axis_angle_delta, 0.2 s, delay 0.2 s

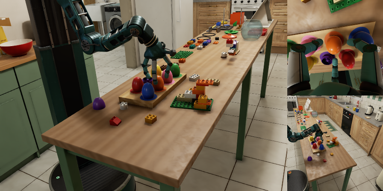R 459 206 83, 0 0 -100, -30 -96 0, 74, tips 0 -46 153, 39 23 153, -39 23 152. Base. Camera 1286 -474 487, -74 53 -41, 61 79 -8

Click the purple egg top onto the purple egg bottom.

position: -2.4 -6.8 4.7; rotation: -0.02 0.01 -1.00 10.4; gripper: 7.7; thumb: 0.0 -0.1 0.0; index: 0.1 0.1 0.0; middle: -0.1 0.1 0.0
